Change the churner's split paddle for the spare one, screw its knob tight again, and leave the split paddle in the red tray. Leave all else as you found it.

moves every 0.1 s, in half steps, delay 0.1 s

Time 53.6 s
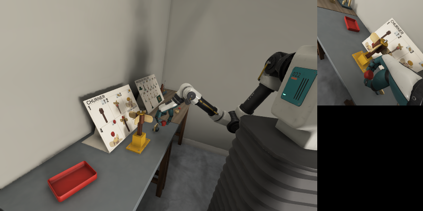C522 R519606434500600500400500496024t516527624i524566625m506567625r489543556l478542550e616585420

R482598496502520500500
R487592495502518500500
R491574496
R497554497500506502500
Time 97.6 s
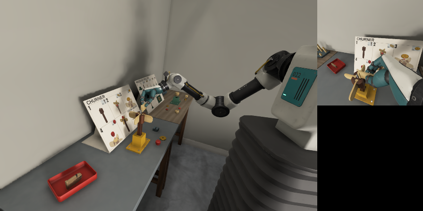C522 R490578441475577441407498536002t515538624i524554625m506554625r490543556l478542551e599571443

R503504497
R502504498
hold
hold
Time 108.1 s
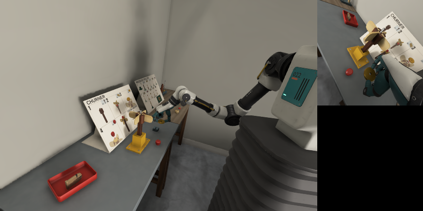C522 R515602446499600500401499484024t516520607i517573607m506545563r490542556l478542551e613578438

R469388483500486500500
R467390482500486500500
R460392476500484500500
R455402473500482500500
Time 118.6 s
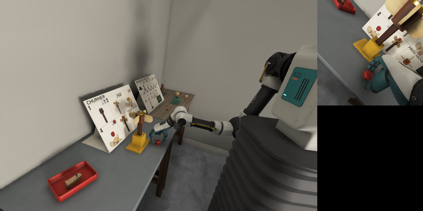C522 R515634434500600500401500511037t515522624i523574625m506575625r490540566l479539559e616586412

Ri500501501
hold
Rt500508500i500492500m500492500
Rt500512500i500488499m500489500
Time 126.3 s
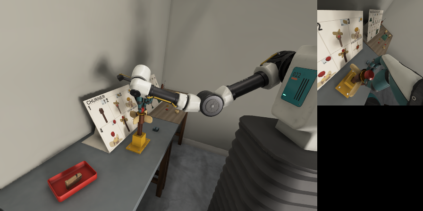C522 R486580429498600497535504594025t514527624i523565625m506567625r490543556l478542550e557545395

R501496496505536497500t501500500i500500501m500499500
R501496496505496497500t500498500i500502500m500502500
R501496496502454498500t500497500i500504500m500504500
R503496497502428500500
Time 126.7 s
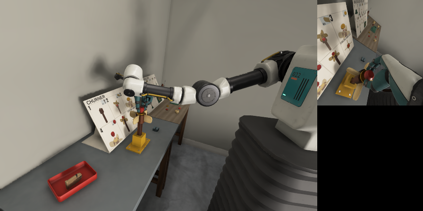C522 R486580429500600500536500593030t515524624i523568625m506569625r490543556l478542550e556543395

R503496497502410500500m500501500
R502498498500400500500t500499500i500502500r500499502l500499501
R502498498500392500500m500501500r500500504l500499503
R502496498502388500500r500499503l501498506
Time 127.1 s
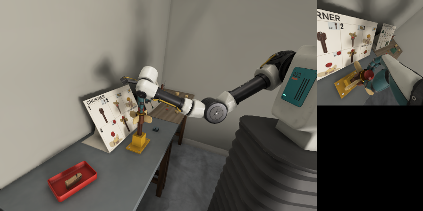C522 R486580429500600499467501594033t514523624i523571625m506571625r490542558l478541552e568560393

R502496498502388500500i500501500r500498507l500499504
R502496498502388500500
R502496498500388502500r500499505l500500502
R502496498500388500500
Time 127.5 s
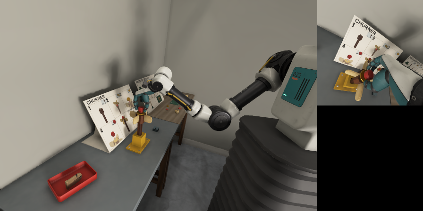C522 R486580429500600500409500542035t514522624i523572626m506572625r490540565l478540556e576569401

R502496498500386500500
R501498496500384500500l500500502
R501496496498386500500
R502496498498388500500
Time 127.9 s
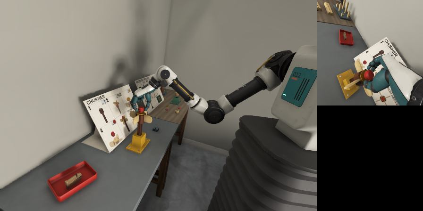C522 R486580429500600501408500461035t514522624i523572626m506572625r490540566l478540559e575566419

R502496498498390500500l501499501
R502496498498390498500
R502494498498402498500
R502494498498422500500
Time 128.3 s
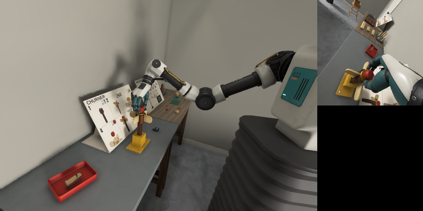C522 R486580429500600501461501408035t514522624i523572626m506572625r490540566l479539560e564551427

R502494498500436500500
R502494498500442500500
R505494497500458500500t501504501i500495500m500496501
hold
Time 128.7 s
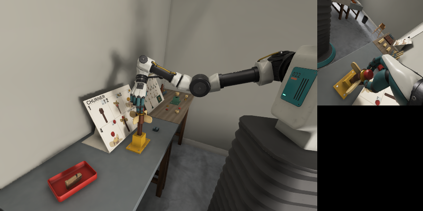C522 R486580429500600500501500400033t515523624i523571626m506571625r490540566l479539560e555535425

Rt500505500i500494500m500495500
Rt500500499i500495500m500494500
Rt500506498i500497499m500498499r500500499l500500499
Rt501512497i499496498m500497498r500500497l500500498
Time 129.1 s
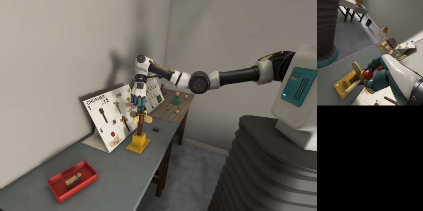C522 R486580429500600500502500400027t515524624i524566626m506566626r490540566l479539559e555535425

Rt502517496i499495498m500496498l501500497
Rt502515497r500500497
R503496497500502500500t501513497i499493498r500500497l501501497
R503496497500520500500m499494498r500500497
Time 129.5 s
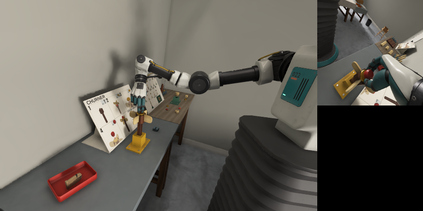C522 R486580429500600500502500400025t515527624i524567625m507567625r491540562l479539556e555535425

R503496497500542500500r500500497l500500498
R505496497500556500500t502513497r500500497l500500498
R504496499500562500500t503515496i499492498l500500498
R502496498500578500500r499501498l500501498
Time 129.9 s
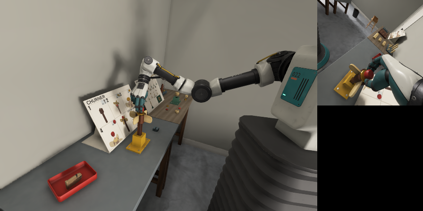C522 R486580430500600500466500406024t514527624i524567625m506567625r491540559l479540553e563549427

R501496496500596500500
R503496495500606502500m500493497l500501499
R501496494500610502500t503517495i499491498r500501499l500501499
R501496496500614500500t504518495m500492497
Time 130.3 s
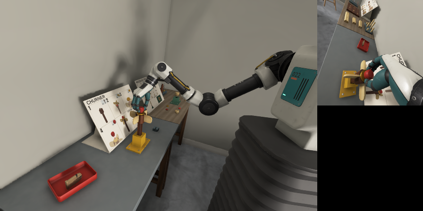C522 R486580429500600500407500462024t514527624i524566625m506566625r490541557l478541551e575565422

R501496496500612500500r500501499l500501499
R501496496500614500500r500502499
R501496496502612498500
R501496496502614498500
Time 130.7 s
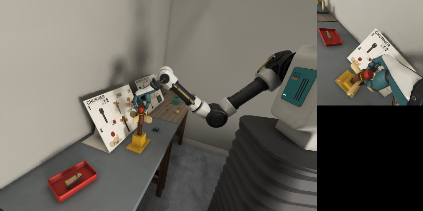C522 R487580429500600499409500542024t515528624i524566625m506566625r490543556l478542551e577569404

R501496496502612498500
R500496498502614498500
R498496498500612498500
R499496496500612498500i498490497m500493498
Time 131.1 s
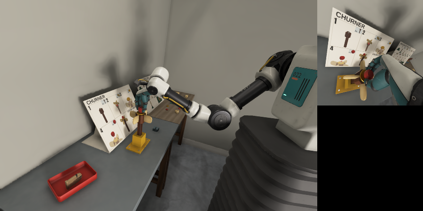C522 R486580429499600499459501591024t515527624i524566625m506566625r490543556l478542551e570562393

R500496498500610498500
R500496498502600498500
R500496498500588498500
R503496497498576498500t503514496i498493498m500495498
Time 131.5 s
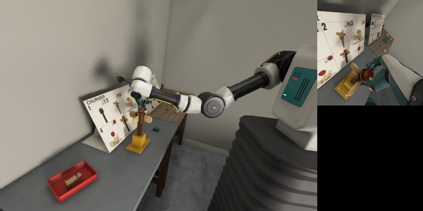C522 R486580429499600500529500596024t514527624i524566625m506566625r490543556l478542551e558546394

R504496499498550498500t501505499i499498499m500498499
R504496499500516498500t500499500i500501500m500501500
R502496498500476498500t501497500i501503500m500503500
R503496497500442498500t501496500i501504500m500505500
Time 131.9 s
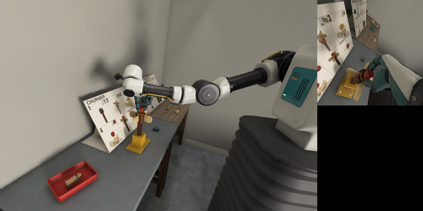C522 R486580429499600500542500591028t514525624i524568625m506568625r490543556l478542551e555541395

R505496497500426500500
R505496497500412500500i500502500m500502500r500499502l500499501
R503496497500398500500r500498504l500498504
R503496497502392500500t501499500i499501500r500499503l501497504
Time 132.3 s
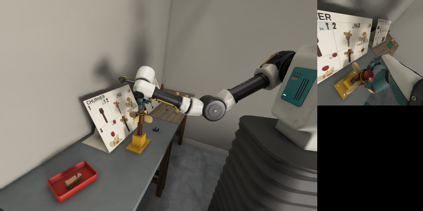C522 R486580429500600499480501598034t514522624i524571625m506572625r490542558l478541552e566558393

R502496498502390500500r500499506l501499505
R502496498502386500500
R502496500502388500500m501500500r500499504l500500503
R502496498500388500500
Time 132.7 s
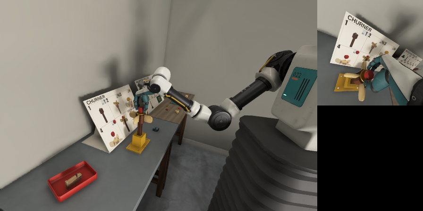C522 R486580429500600500415500553035t515522624i524572625m506572625r490540564l479539557e575568399

R500496498500388500500r500500502l500500502
R501496496500388500500
R503496497498386500500
R502496498498384500500
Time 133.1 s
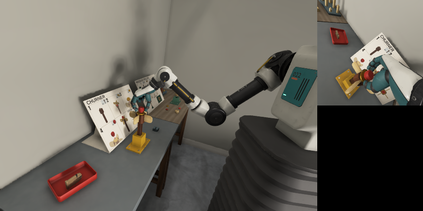C522 R486580429500600501403501475035t515522624i524572625m507572625r490540566l478539559e576567416

R502496498498386500500
R502496498498390500500
R502494498498394500500
R502492498498408500500
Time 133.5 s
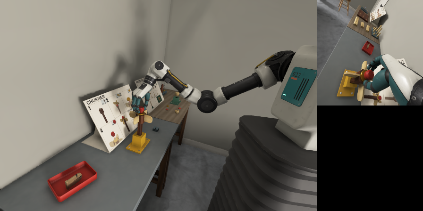C522 R486581429500600501450501413035t515522624i524572625m507572625r490540566l478539559e567554427

R503494497498428500500
R503496497500440498500
R502494498500446498500t500502500i500499500m500498500
R504492499500462500500t500505500i500496500m500496500
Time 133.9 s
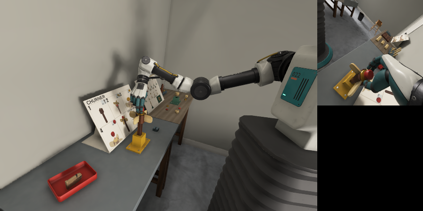C522 R486580429500600500496500400035t515522624i524572625m507571625r490540566l478539559e556537425

R505494497m500496500
R505498497502500500500t500504500i500496500m500496500
Rt500499500i500496500m500496500
Rt500501500i500501500m499500500
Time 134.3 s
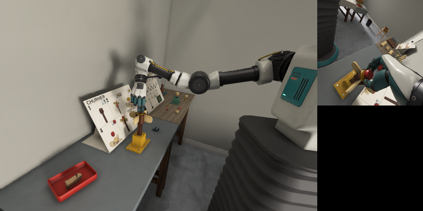C522 R486580429500600500502500400027t515525624i524568625m507567625r490540566l478539559e555535425

R503496497500500500500t501509498i500498499m499498499r500500499l501500499
Rt502517496i499495499m500495498r500500497l501500497
R502496498500516500500t502518495i499492498m500492497
R502496498500540500500i499491498r500500497l501500497
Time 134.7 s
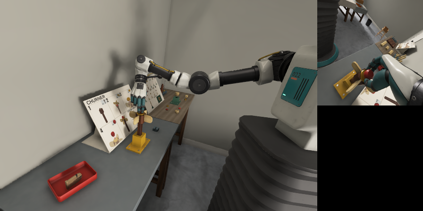C522 R486580429500600500498500400025t515528624i524568625m506567625r490540563l479539557e556537425

R505496497500556500500i499490498m500491497r500500497
R505496497500562502500t501516496l500500498
R503496497500576502500t502517495r500500497l500500498
R503496497500594500500
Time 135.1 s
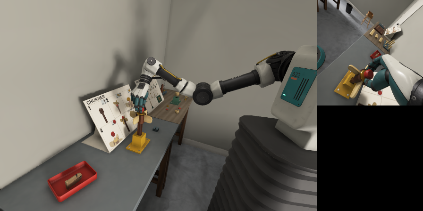C522 R486580430500600500446500416024t514528624i524567625m507566625r491540560l479539554e566553427

R503498497500608500500r500501497l500501498
R501498494500612500500
R501496496500612500500
R501496496500612500500r499501499l500501499
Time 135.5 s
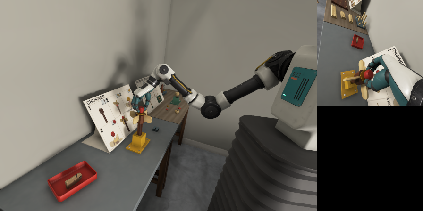C522 R486580429500600500405500470024t514528624i524566625m507566625r491541557l479540552e576567418

R501496496500614500500
R501496496500612500500
R501498496502612498500t504518495r500501499l500501499
R501496496502612498500
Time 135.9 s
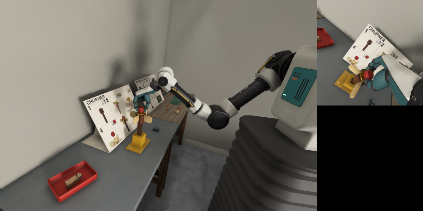C522 R487580429499600499418500557024t514528624i524567625m507566625r490542556l478542551e576569400

R501496496502614498500
R498496498502614498500
R498496498500614498500
R500496498500612498500
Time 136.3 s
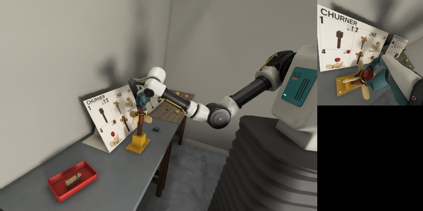C522 R486580429499600499486501599024t515527624i524566625m507566625r490542556l478542551e567559393

R500496498500600498500
R500496498500588498500
R500496498498576498500t503514496i498493498m499493498
R502496498498552498500t502505499i499497499m500497499
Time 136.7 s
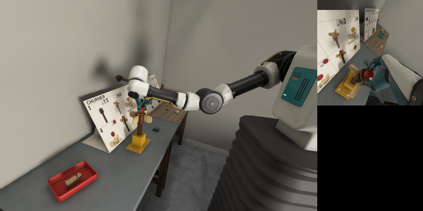C522 R486580429499600500540500592024t514527624i524566625m506566625r490542556l478542551e555542395

Rt500499500i500501500m500501500
R503496497500480498500t500497500i501503500m501503500
R503498497500444498500t501496500i501505500m500505500
R505498497500426498500i500504500
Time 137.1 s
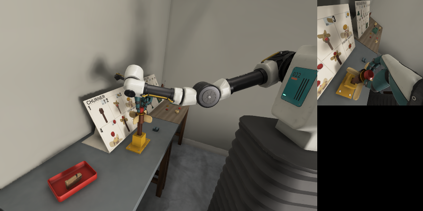C522 R486580429500600500532500595031t514524624i525570625m507570625r490542556l478542551e557545394

R505496497500412500500m500502500r500499502l500499501
R503494497502402500500r500499504l501498503
R503496497502392500500l501498506
R502496498502388500500r500499506l500499504
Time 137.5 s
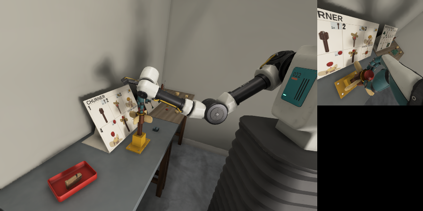C522 R486580429500600500464500593035t515522624i524572625m507572625r490541560l479540554e569561393

R502496498500386500500
R502496498500388500500r500499505l500500502
R502496498500386502500r500500502
R500496498500386502500r500500502
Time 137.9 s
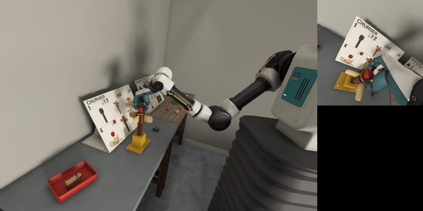C522 R486581429500600500407500538035t515522624i524572625m507572625r490540565l478540558e576569402

R502496498500386500500l500500501
R502496498500386500500
R502496498498388500500
R500494498498386500500l501500501
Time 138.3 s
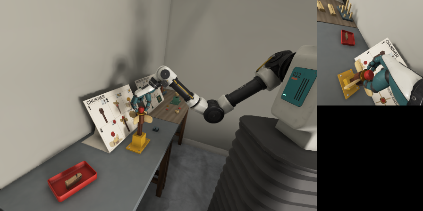C522 R486581429500600501409500458035t515522624i524572625m507572625r490540566l478540558e575566420

R500494498498388500500
R502494498498392500500
R503494497498406500500l500499500
R503494497498428500500
